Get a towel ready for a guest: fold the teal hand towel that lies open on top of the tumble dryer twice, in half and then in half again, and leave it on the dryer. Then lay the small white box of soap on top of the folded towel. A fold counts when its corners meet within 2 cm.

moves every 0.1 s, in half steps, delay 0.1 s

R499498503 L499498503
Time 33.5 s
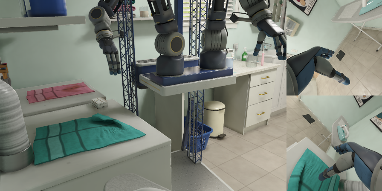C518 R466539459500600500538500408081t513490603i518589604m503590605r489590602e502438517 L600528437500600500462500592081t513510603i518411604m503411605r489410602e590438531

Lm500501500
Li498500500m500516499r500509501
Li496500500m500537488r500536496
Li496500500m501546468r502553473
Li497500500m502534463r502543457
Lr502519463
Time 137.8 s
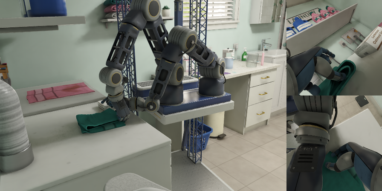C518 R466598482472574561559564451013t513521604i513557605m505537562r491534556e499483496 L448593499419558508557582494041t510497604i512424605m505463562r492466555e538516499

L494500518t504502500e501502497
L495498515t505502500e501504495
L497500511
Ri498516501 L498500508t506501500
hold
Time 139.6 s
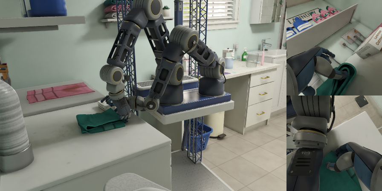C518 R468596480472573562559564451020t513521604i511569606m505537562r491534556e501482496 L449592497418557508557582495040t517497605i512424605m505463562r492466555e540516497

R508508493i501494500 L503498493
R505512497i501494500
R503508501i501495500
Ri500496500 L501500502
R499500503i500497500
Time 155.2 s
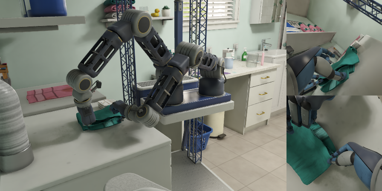C518 R432594465463561570540579453000t513533606i514546606m506537556r492535550e489498481 L459595482445567550549574454040t513497604i512424605m505463562r492466555e543532486

R489498493
R488496491
R489496490 Lt500504499
R491498494 Lt500503499
R492498495
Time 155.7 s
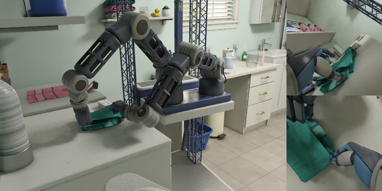C518 R429594462463561570540579453000t513533606i514546606m506537556r492535550e487500480 L459595482445567550549574454040t513497603i512424605m505463562r492466555e543532486

Lt500502500
R499498498 Lt500501500
Lt501500500
R501498502
hold
Lt502501500
Lt502500500
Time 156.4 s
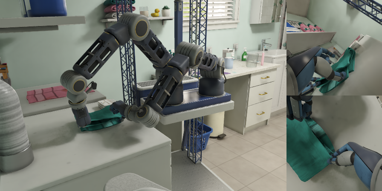C518 R428594462463561570540579453000t513533606i514546606m506537556r492535550e486500479 L459595482445567550549574454039t514495603i512424605m505463562r492466555e543532486

Lt502500500
R497498499 L502500503t502500500
R495498496 L502502503
R496498493
R496498493 Lt501500500
R496498493
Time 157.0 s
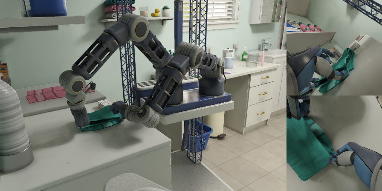C518 R427594460463561570540579453000t513533606i514546606m506537556r492535550e486502478 L459595482445567550549574454037t516494603i512424605m505463562r492466555e543533486

R497496495 L499498503
R498496497 Lt500501501
R499498498 Lt500501501
hold
Lt500502500
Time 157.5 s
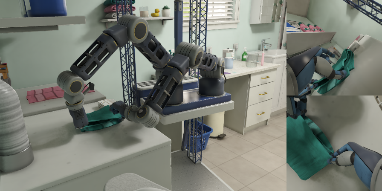C518 R426594459463561570540579453000t513533606i514546606m506537556r492535550e485503478 L459595482445567550549574454037t516494604i512424605m505463562r492466555e543533486

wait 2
R499500503t500511497i501490497 Lt499503500
R499502503t500506498i500495498m500500503r500499502
R499502503t500495499i499505499m500500505r500499504
R500502504t500492498i498511500m500500505r500499505 Lt498504500
Rt500492498i499510499m500500504
R502500503t500495499i499506499
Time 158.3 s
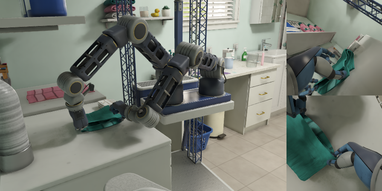C518 R426595459463561570540579453005t512527604i513553606m506537561r492534555e485503478 L459595482445567550549574454038t515494604i512424605m505463562r492466555e543533486

Lt498504500
R504498502
R507498500
R510498494i500500501 Lt498505500
R513498487i500499500 L501500502
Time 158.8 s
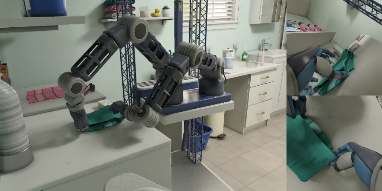C518 R427595458463561570540579453008t512525604i513555605m506537562r492534555e485503477 L459595482445567550549574455038t514495604i512424605m505463562r492466555e543532486

R516496483i500499500
R517496482
R516498483 Lt498506500
R512498486
R508498490
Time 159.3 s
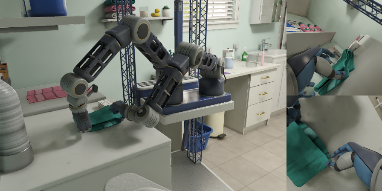C518 R431595453463561570540579453008t512525604i513554605m506537562r492534555e487503475 L459595482445567550549574455038t514495605i512424605m505463562r492466555e543532486

R505496497
Lt499506499
Lt499507499
hold
R502498503
R514496512498502497500 L503498501
R529494525495502491500t500499500i500501500 L506494499t498508499
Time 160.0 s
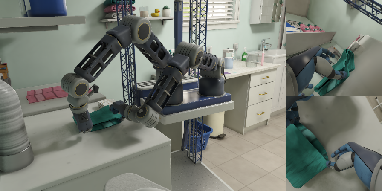C518 R432595453463561570540578453008t512525604i513554605m506537562r492534555e488502476 L459595482445567550549574455039t514495605i512424605m505463562r492466555e543532486

R540492535492502486500 L508490498t499507499
R544492539492502486500i500502500 L510490501
R543492540493502488500t500499500i500501500 L519492507
R537494538495502491500 L524494513t500501500
R530498531497500495500 L529496517t501499500
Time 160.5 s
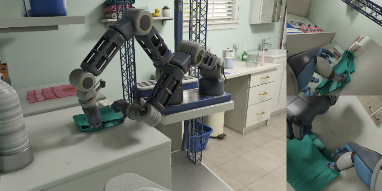C518 R442594462472569567547571447010t512523604i513555605m506537562r492534555e491494485 L463593482445567550549574455045t513502604i512424605m505463562r492466555e545529486

R523502526 L528498518t500496501
R516506523 L518500522t500496501
R513508522 L506502525
R509510518 L498504527
R506510513 L495504526
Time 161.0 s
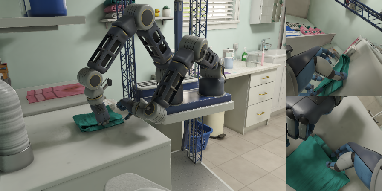C518 R448595468472570566549570447010t512523604i513555605m506537562r492534555e492491487 L467594487445567550549574455041t513498605i512424605m505463562r492466555e547525487

R502510508 L494504520
R503510505 L491502512
R501508502 L492502510
R501506502 L494500506
R499502503 L498500504
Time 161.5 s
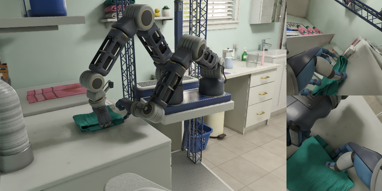C518 R448598469473570566549570447010t512523604i513555605m506537562r492534555e491492486 L465595491445567550549574454041t513498605i512424605m505463562r492466555e546525488

hold
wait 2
Ri499502501 L498498501
L496498498
L495498496
L497498495
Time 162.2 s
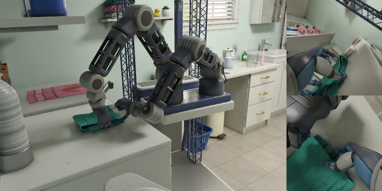C518 R448599469473570566549570447010t512523604i513555606m506537562r492534555e491492486 L464595490445567550549574455041t513498605i512424605m505463562r492466555e545526488

L499498491
Ri500502500 L500498488
L500498488
L501498490
L499498491
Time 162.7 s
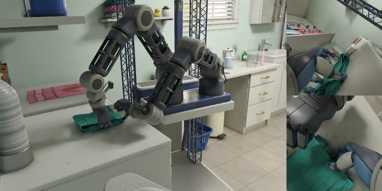C518 R448599469472570566549570447010t512523604i513555605m506537562r492534555e491492486 L463595488445567550549574454041t513498605i512424605m505463562r492466555e545527487

L500500493
Ri499503500
L501498502
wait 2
L502498499
Ri500503501 L502498496
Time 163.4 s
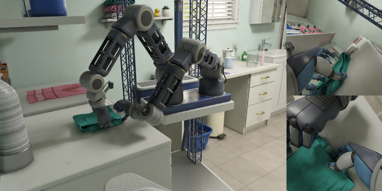C518 R448599469472570566549570447010t512523604i513555605m506537562r492534555e491492486 L463595486445567550549574454041t513497605i512424605m505463562r492466555e545528487

L503498493
L505498492
L510498497
L514498501
L517496501
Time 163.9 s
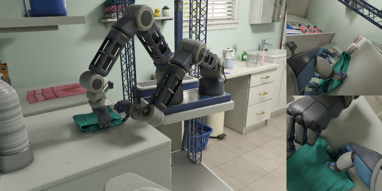C518 R448599469472570566549570447010t512523604i513555605m506537562r492534555e491492486 L465595484445567550549574455041t513497605i512424605m505463562r492466555e546528486

L519496500
L519494496
L518490487
Ri499503500 L516486481
L517484478
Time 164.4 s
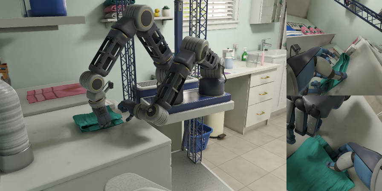C518 R448599469472570566549570447010t512523604i513555605m506537562r492534555e491492486 L470594482445567550549574455041t513497605i512424605m505463562r492466555e549526485

L513484483
L509488488
L505492492
Rt500502500i500499500
Rt501505499i501495499m500500497r500500498
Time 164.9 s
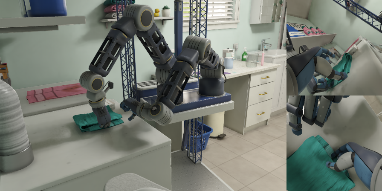C518 R448599469473570566549570447010t512523604i512555605m506537562r492534555e491492486 L472591478445567550549574454041t513497605i512424605m505463562r492466555e550526484

hold
Rr500500497
Rt500502500m500500497
Rt500500501i500501500r500500498 L499500505
R501496502t500499501r500501498 L498500513
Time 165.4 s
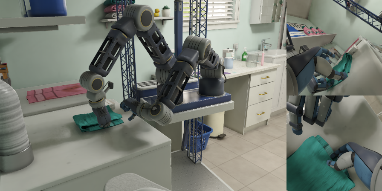C518 R448599469472570566549570447003t513528604i514551604m506537558r492534552e491492486 L472591478445567550549574454041t513497605i512424605m505463562r492466555e550526484

R501492502r500501499 L496500521
R501490502t500499500i500501501m500500501r500500501 L492498528
R501492502 L487500533
R503494501500500504500t500498500i500502501m500500502r500500502 L484502535
R505494501503500510500t500496500i499503500m500499503r500500503 L479504538
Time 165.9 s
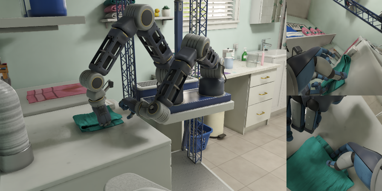C518 R448597469472569566548570447006t513526604i514553605m506537559r492534552e492491487 L469592485445567550549574455041t513497605i512424605m505463562r492466555e549524486

R508496502508498514500t500495500i499504500r500500503 L474504539
R508498502508498514500i499504500m499500502 L474504539
R508498502507498512500 L479502531
R507496503505498509500m500501501 L485500521
L493500511
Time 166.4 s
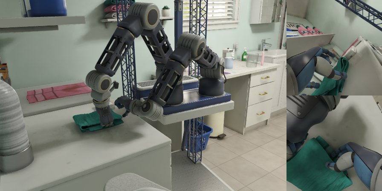C518 R450597469463561570541578453013t513522604i513558605m505536562r492534555e498491484 L463593493445567550549574454041t513497605i512424605m505463562r492466555e545523489

R501498502501500502500
hold
hold
hold
R499500503 L490496515500494500500
Rt500499500 L478496530500490500500
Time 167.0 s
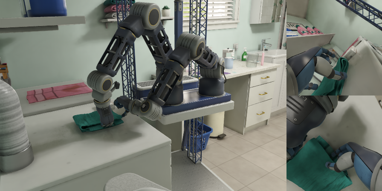C518 R450597469463561570540579453013t513522604i512558605m506537562r492534555e498491484 L463593494445567550549574455041t513497605i512424605m505463562r492466555e545523489

L470496539500488500500
R499498503 L469498537500490500500
R499500503 L468498531500494500500
R498500501 L468498524
R499500503 L473500517
